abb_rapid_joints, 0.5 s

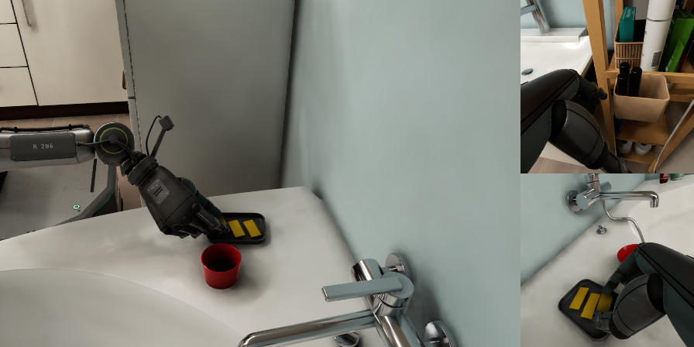R joints -10 39 99 -5 -49 116, 543 -624 39, 69 12 -71, 18 -98 1, 17, tips 18 30 148, 19 78 150, 8 53 77, -12 50 69, -26 49 62. L joints 18 69 100 24 -112 124, 552 760 339, 42 22 -88, 46 -89 0, 114, tips 18 13 147, 25 -124 148, 5 -124 149, -15 -125 145, -33 -123 122. Torso joints 561. Camera 444 -1317 670, 20 78 -59, 98 -21 5
T_ROB_R: MoveAbsJ [-9.6,39.3,98.9,-5.3,-48.7,116.0], vmax, fine, tool0;
T_ROB_R: g_MoveTo 17.1;
T_ROB_R: Set_thumb [18.3,30.3,147.9];
T_ROB_R: Set_index [18.6,77.5,149.5];
T_ROB_R: Set_middle [7.7,52.9,77.1];
T_ROB_R: Set_ring [-12.2,50.3,69.2];
T_ROB_R: Set_little [-25.7,48.7,62.5];
T_ROB_L: MoveAbsJ [18.4,68.6,100.1,23.8,-112.1,124.1], vmax, fine, tool0;
T_ROB_L: g_MoveTo 114.2;
T_ROB_L: Set_thumb [17.9,12.6,147.0];
T_ROB_L: Set_index [25.1,-124.1,148.4];
T_ROB_L: Set_middle [4.7,-124.5,149.1];
T_ROB_L: Set_ring [-14.9,-125.2,144.7];
T_ROB_L: Set_little [-33.4,-123.0,122.4];
Set_torso [561.2];

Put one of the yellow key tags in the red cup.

T_ROB_R: MoveAbsJ [-14.2,51.0,90.6,-6.4,-30.2,133.0], vmax, fine, tool0;
T_ROB_R: g_MoveTo 1.6;
T_ROB_R: Set_thumb [18.5,36.4,146.8];
T_ROB_R: Set_index [19.2,71.6,148.2];
T_ROB_R: Set_middle [7.6,53.0,77.1];
T_ROB_R: Set_ring [-12.4,50.6,69.2];
T_ROB_R: Set_little [-25.2,48.7,62.1];
T_ROB_L: MoveAbsJ [18.4,68.5,100.0,23.7,-112.1,124.1], vmax, fine, tool0;
